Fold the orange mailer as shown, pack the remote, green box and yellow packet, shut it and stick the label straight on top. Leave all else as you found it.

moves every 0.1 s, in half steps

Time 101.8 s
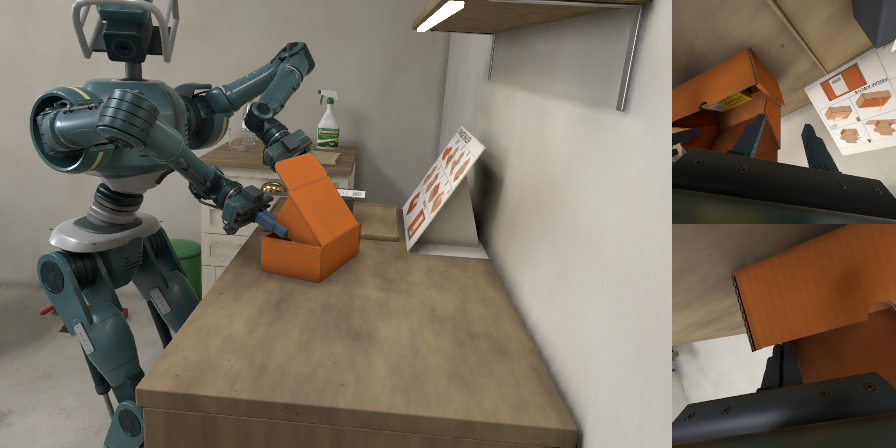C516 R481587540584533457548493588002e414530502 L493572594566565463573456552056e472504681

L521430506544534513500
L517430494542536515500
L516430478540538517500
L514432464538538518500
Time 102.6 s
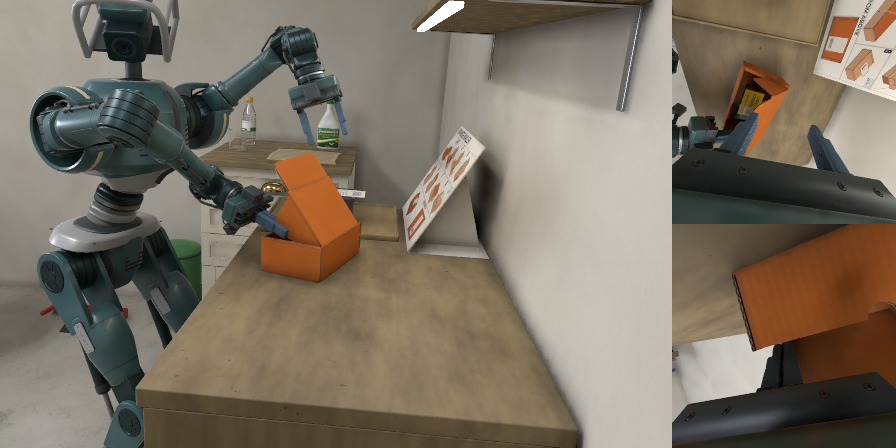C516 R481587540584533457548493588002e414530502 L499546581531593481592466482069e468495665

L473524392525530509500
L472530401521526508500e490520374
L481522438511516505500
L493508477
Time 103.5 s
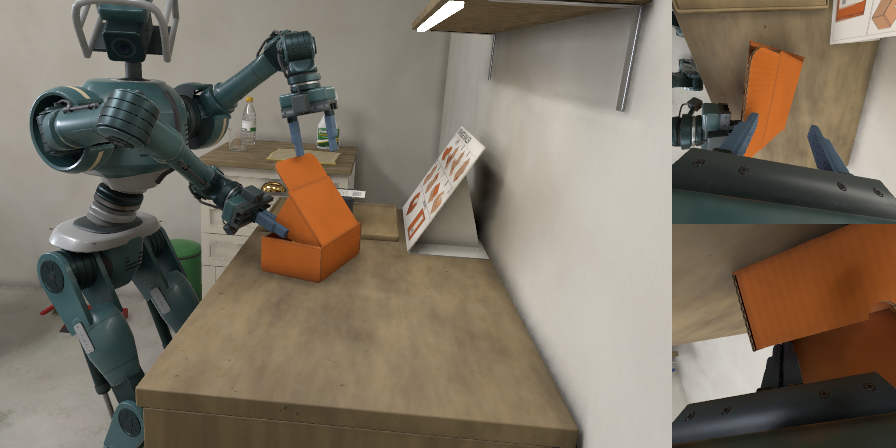C516 R481587540584533457547493588002e414530502 L493551561522597490589476461069e467499640

L504500500
hold
hold
hold
L492526503505500507500
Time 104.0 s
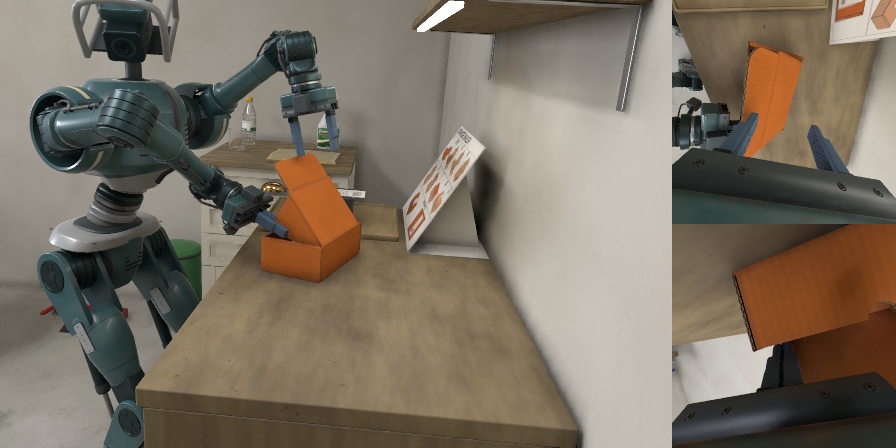C516 R481587540584533457547493588002e414530502 L494551561522597490589476461069e467499640

L485552508508500515500
L481564508508500519500
R502502500500500500500 L481562510508500521497
R502500500 L487564506510500521500
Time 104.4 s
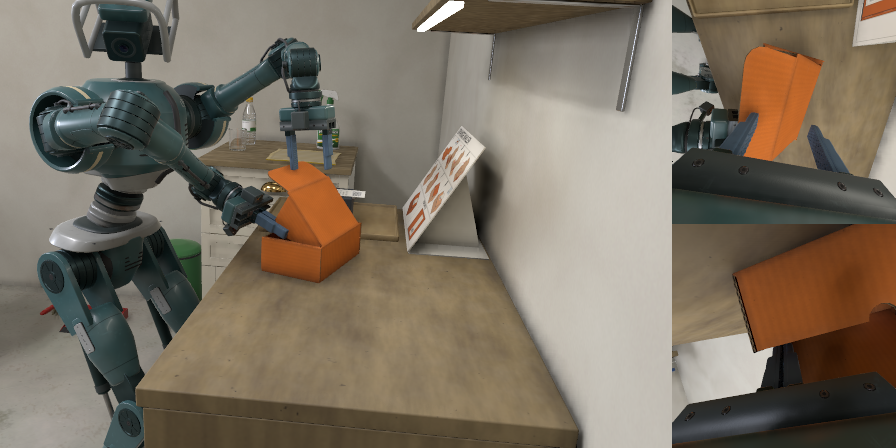C516 R481587540584532457547493588002e415531502 L490561563509599495591490460067e471504639

L498564500510500521500
L504564498511500523500
R500500500 L506562497508500521489
L508548497500500502500
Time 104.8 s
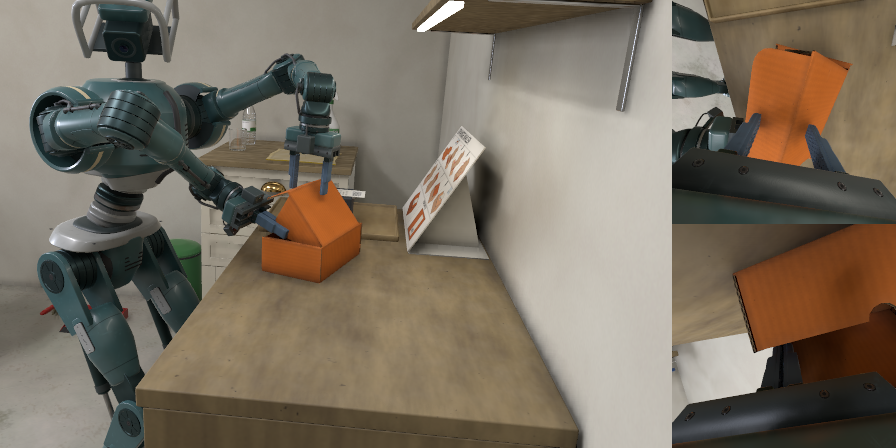C516 R482587539584533457547493588002e415531502 L489573563493600503591508460058e474514633

L512528497492498481500
L506520497492500481497
L504512500
hold
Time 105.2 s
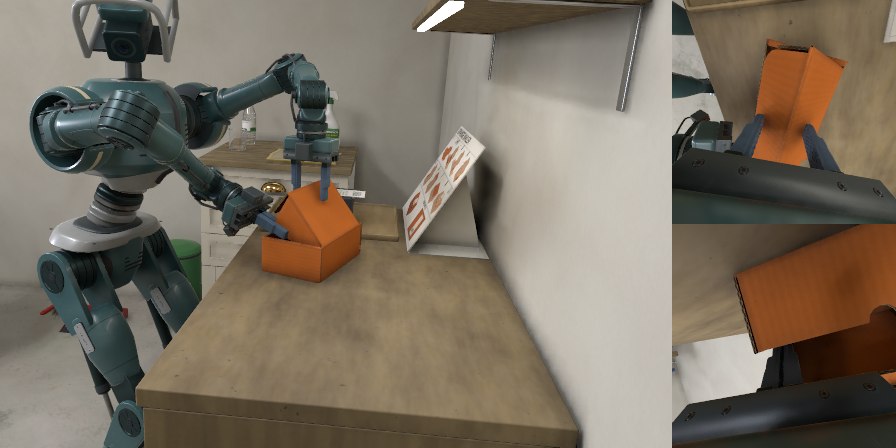C516 R482587540584533457547493588002e415531502 L491576563502600499592497460054e474513636

hold
R500502498
R500504498500500500512e500494500
R498508496e503490506 Le498496498
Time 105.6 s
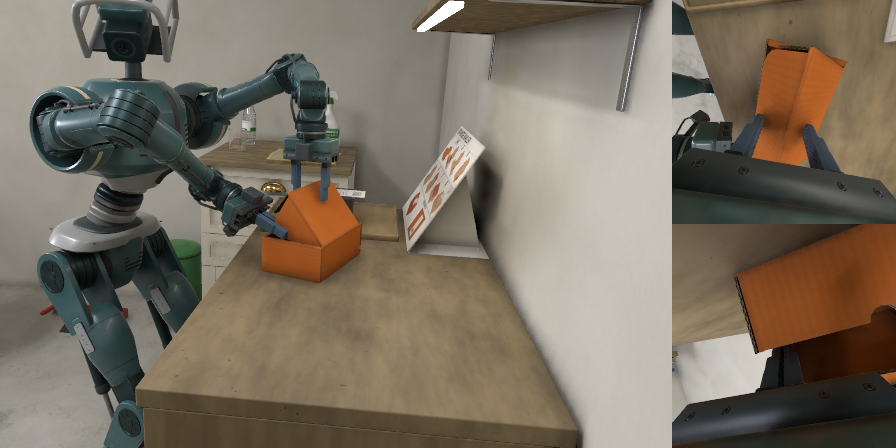C516 R481587539584532457547493588008e415530502 L491576563502600499592497460055e474513636

R498510496e505490507 L502508500500498498490
R498514496e505494506 L512510499494500485500
L518510498489502473490
L522510495486502467490
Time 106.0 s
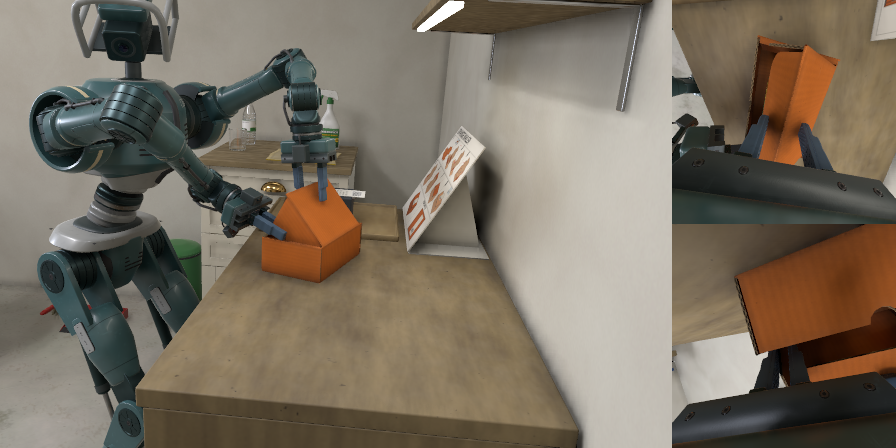C516 R481587539585531457547493588013e415528504 L492577562515599493590484460039e474510638

R499512494 L522508495486500467490
L522506495486498467490
L519504494486498469490
L514502496492500481500
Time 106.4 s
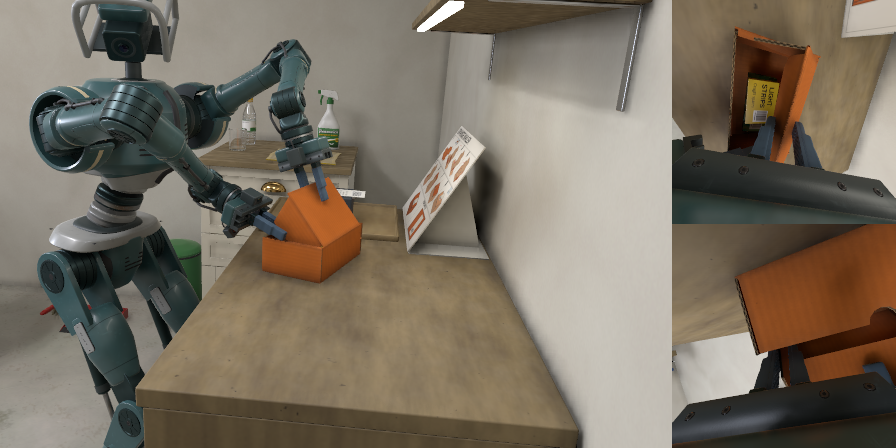C516 R481587539585531457547493588013e415528504 L495577561535592483584461463025e472505641

hold
hold
hold
R473492507501496512509 L502504502502498504506
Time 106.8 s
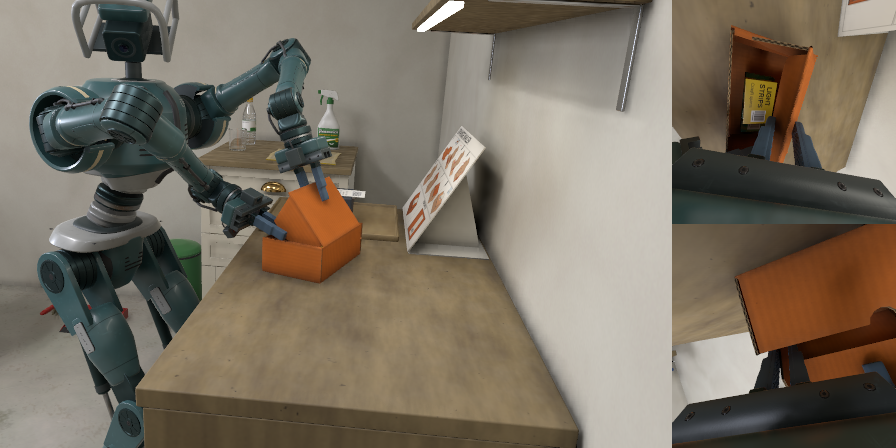C516 R481587539585532458547493588013e415528504 L495577561536592483584460463025e471504641

R448474516502494520500 L498504502505498507500
R441466499505494526500e444448470 L496504504505500507500
R449472476508494531500e419446459
R466480454512496535500e402454451 L494504503500500496500
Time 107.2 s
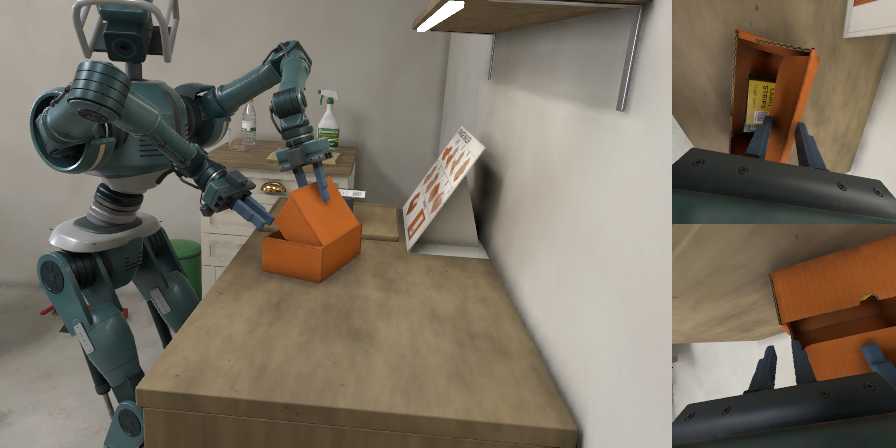C516 R470581537579550463543499590022e404519498 L495578561533593485585464462032e472505641

R482484446514496535500e402468457 L489506505497500492508
R495486442514496535500 L481512508
R502488445514496531500 L481516510500500500506
R504492463508498519500e460502484 L479522510500500500500
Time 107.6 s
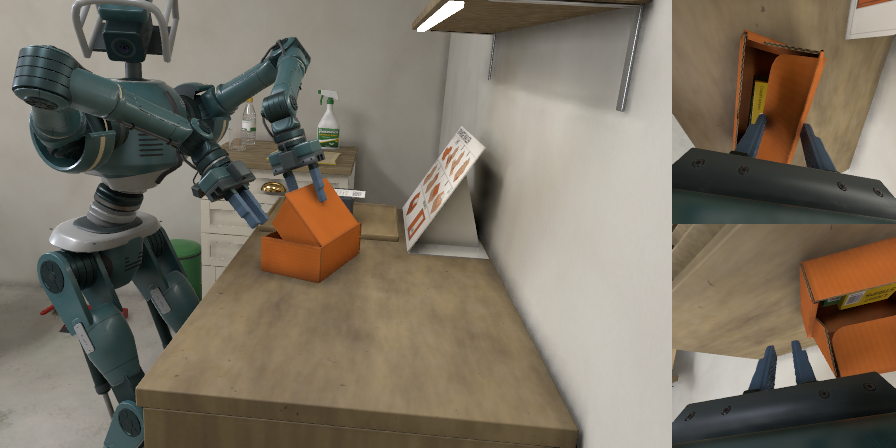C516 R469579526566569471541499591022e386514490 L491580563536592484584461462048e471503642

L483524510500498498500
R500500500500500502500 L485524508500500496500
L489522507500500496500
L491522505
